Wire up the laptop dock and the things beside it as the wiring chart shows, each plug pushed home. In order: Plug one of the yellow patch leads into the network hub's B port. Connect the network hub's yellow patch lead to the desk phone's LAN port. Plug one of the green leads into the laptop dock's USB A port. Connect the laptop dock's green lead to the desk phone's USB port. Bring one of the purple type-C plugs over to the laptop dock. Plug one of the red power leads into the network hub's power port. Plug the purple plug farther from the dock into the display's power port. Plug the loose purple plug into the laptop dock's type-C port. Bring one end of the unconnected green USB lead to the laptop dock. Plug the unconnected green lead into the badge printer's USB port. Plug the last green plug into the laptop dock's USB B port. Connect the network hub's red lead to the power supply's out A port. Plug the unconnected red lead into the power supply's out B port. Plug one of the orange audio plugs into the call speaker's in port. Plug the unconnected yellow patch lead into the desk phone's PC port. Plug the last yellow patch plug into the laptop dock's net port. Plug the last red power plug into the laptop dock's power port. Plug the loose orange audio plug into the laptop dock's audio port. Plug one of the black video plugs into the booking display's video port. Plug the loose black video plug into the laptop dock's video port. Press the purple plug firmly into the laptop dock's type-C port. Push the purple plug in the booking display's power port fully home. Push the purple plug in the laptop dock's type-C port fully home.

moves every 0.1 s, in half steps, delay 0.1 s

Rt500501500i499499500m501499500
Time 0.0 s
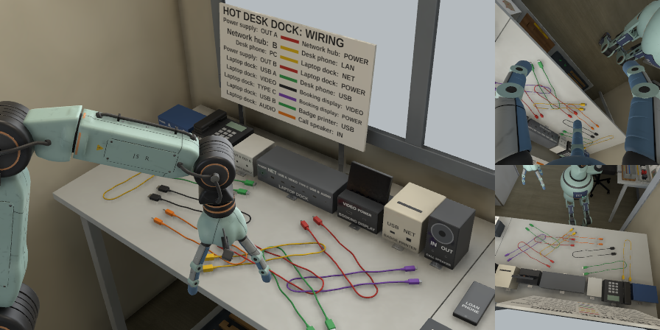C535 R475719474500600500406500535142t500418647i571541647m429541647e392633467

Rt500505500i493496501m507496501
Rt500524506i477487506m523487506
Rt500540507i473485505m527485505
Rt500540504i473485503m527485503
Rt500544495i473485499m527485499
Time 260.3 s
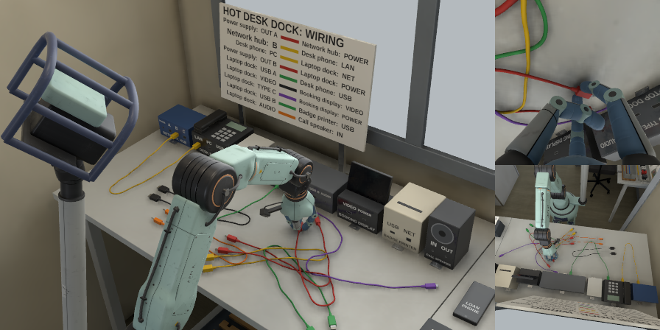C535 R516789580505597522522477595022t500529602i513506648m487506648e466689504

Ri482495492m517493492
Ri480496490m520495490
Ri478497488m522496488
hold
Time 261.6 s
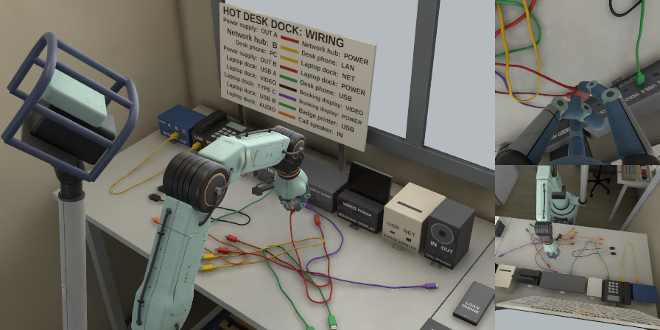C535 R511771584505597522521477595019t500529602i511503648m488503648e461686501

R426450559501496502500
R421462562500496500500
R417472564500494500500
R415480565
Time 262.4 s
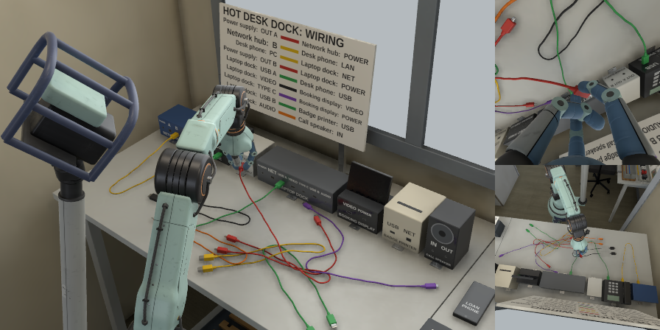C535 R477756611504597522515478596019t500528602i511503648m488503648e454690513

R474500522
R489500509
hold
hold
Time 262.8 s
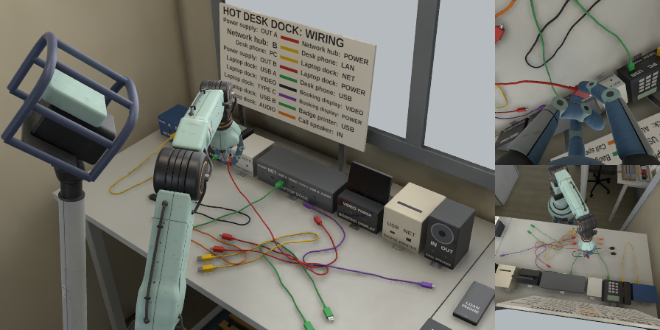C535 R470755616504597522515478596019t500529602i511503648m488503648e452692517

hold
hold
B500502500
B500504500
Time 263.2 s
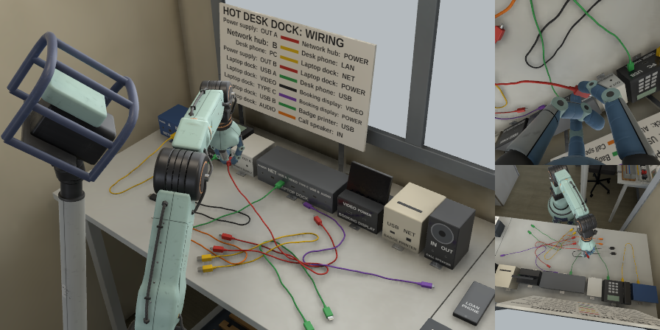C535 R470755616503597522515477596019t500528602i511503648m488503648e452692517

B500507500
B500511500
B500514500
B500517500
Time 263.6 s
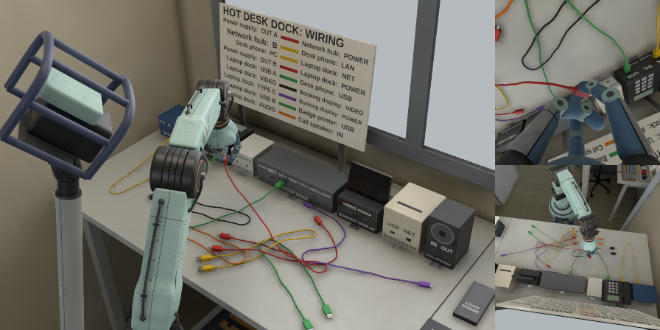C535 R467755619503597522515477596019t500529602i511503648m488503648e450692519

B500519500
B500522501
B500525501
B500527500
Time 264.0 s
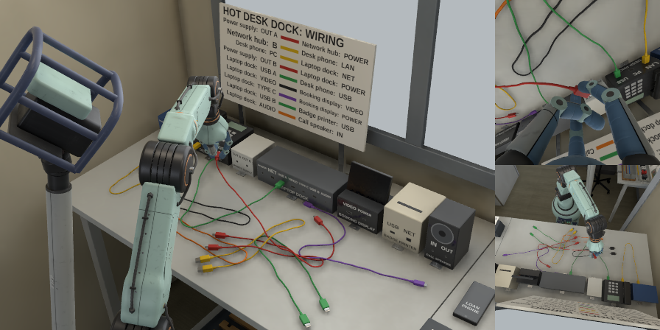C535 R460755625503597522515477596019t500529602i511503648m488503648e444692524

B500529500
B500531500
B500532501
B500534501
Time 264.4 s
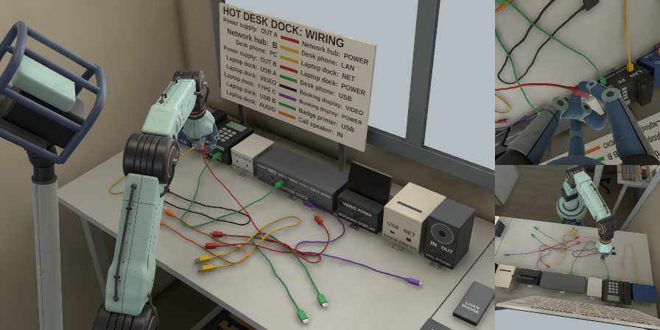C535 R450755633503597522515477596019t500528602i511503648m488503648e434692533

B500535500
B500537500
B500538500
B500538501
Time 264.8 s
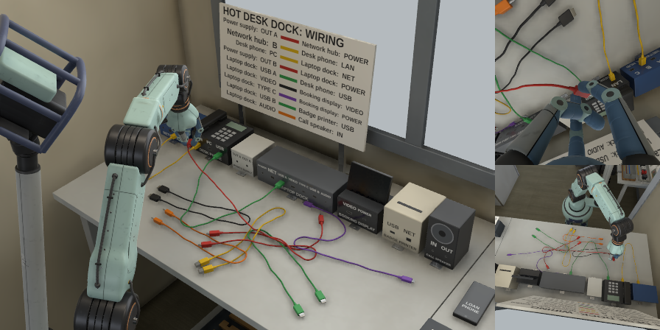C535 R438755644503597522515477596019t500529602i511503648m488503648e422692543

B500538501
B500539500
B500539500
B500538501
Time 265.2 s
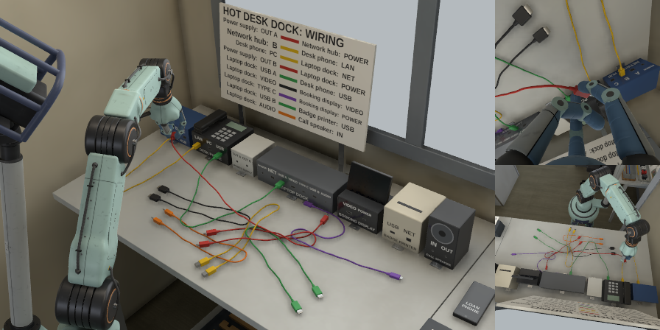C535 R424755655503597522515477596019t500528602i511503648m488503648e409692554

B500537501
B501537500
B501536500
B500534500
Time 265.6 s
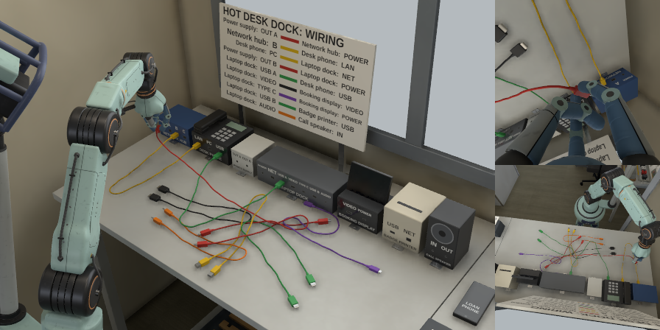C535 R412755666503597522515477596019t500529602i511503648m488503648e396692565

B500532501
B500531501
B500529500
B500527500
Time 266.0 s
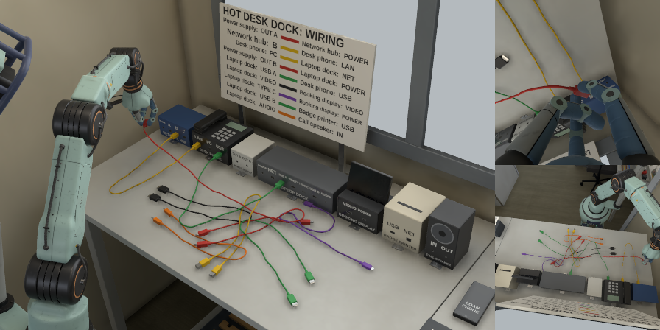C535 R401755675503597522514477596019t500529602i511503648m488503648e385692575

B500524500
B500521500
B500519500
B500516501
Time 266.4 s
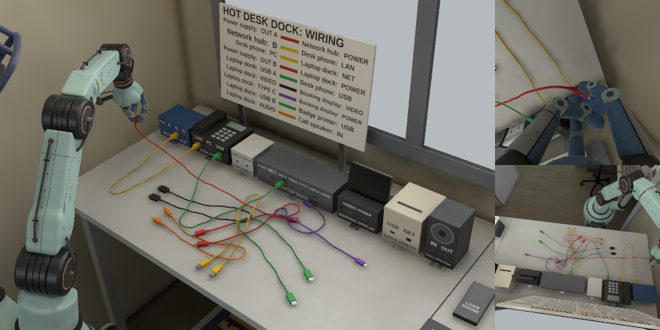C535 R393755682503597522514477596019t500528602i511503648m488503648e377692582

R500500500 B500514501
B500510500
B500507500
B500504500
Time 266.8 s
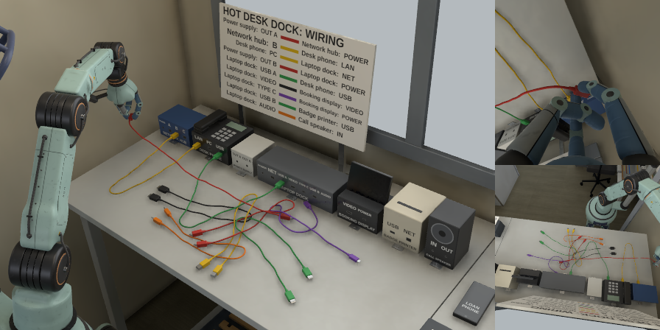C535 R389755686503597522514477596019t500529602i511503648m488503648e372692586

hold
hold
hold
hold
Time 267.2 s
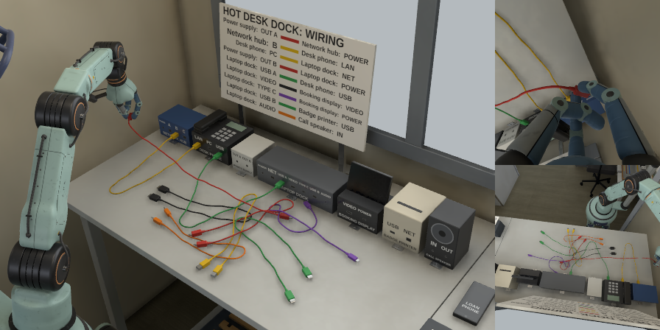C535 R388755686503597522514477596019t500528602i511503647m488503648e372692587

hold
R510512506500506500500
R523524512500516500500
R536542518500538500500
R546554519500558500500
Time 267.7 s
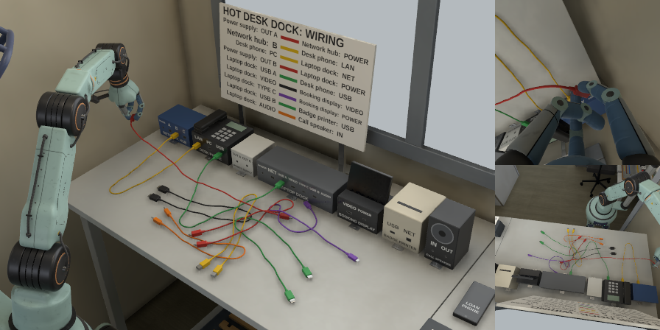C535 R391758688504597522520477595019t500529602i511503647m488503648e372693588

R545558518500560500500
R541554515502552499500
R530540508502530499500
R518526503500512500500
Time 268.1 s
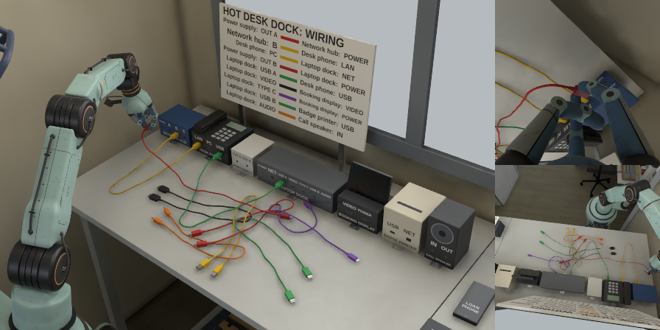C535 R400770691513597518557478579019t500528602i511503647m488503648e374700595

R508512502
hold
R500500500
hold
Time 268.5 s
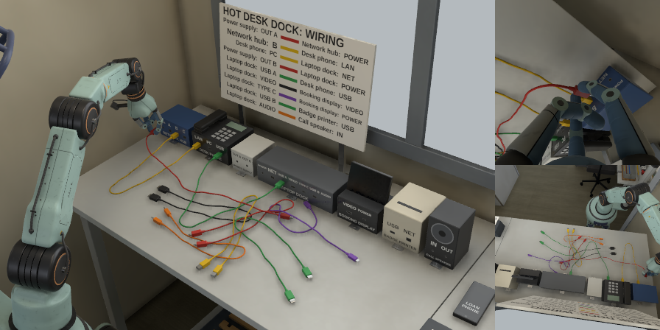C535 R403774692514597517561478576019t500528602i511503647m488503648e375702597

hold
hold
hold
hold
hold
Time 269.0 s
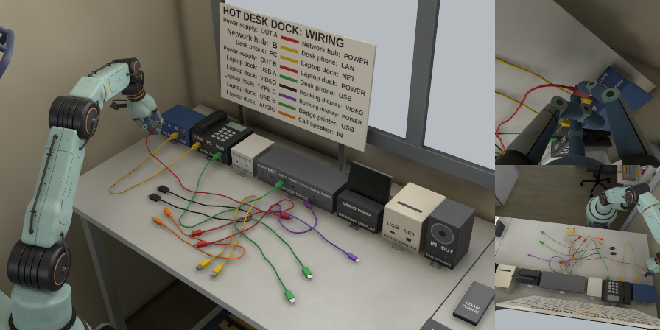C535 R403774692514597517561478576019t500529602i511503647m488503648e375701597

hold
R498500501
R496504509
R495510519
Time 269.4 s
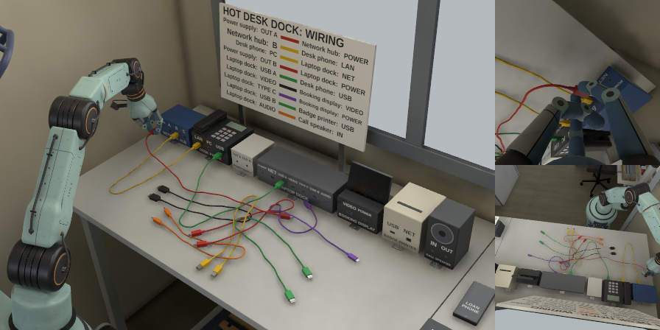C535 R403774692514597518561478576019t500528602i511503647m488503648e375701597

R494518529
R493522536497500499500
R496524537496500500500
R500524535
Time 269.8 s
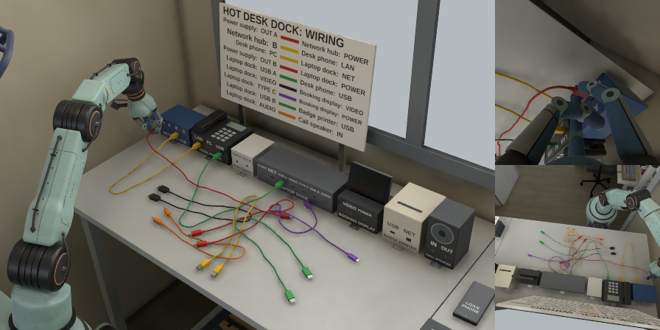C535 R402778699514598516561479576019t500529602i511503647m488503648e375708603

R502520524
R504512514
R504506507
hold
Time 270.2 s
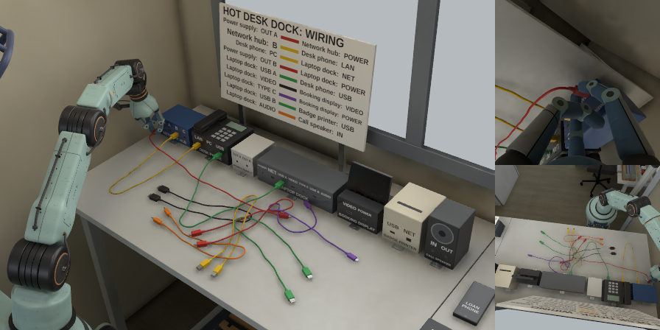C535 R402781703514598515561480577019t500528602i511503647m488503648e375715609

hold
hold
hold
R503500501502500499500
R504500502
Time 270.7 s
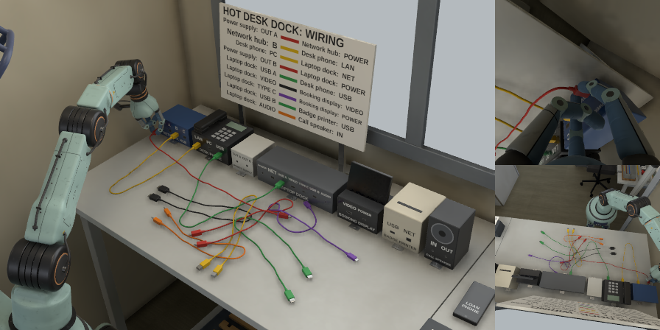C535 R402781703514598516561479576019t500529602i511503647m488503648e375716609

R505500504
R504500507
R503500505
R505500504
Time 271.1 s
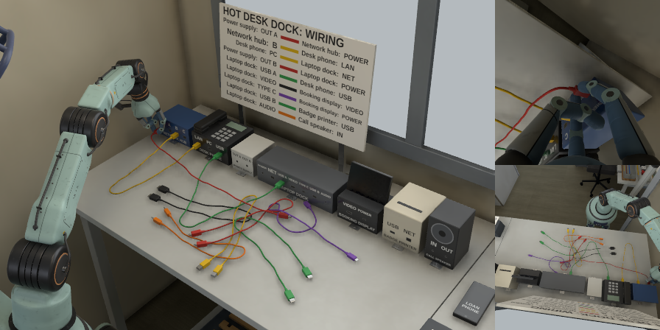C535 R403781705514598516561479576019t500528602i511503647m488503648e375717610

R506500506
R504500507
R504500507
R499500498
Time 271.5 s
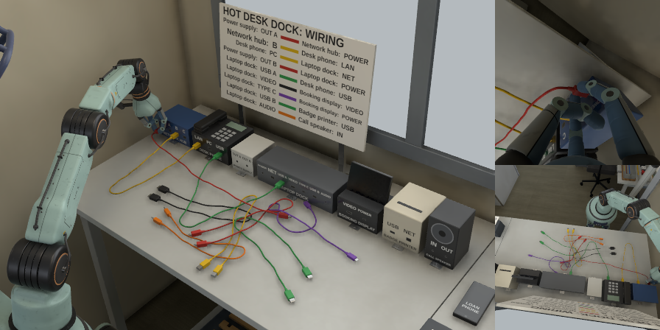C535 R404781705514598516561479576018t500528602i511501647m488502648e376718611

hold
hold
hold
hold
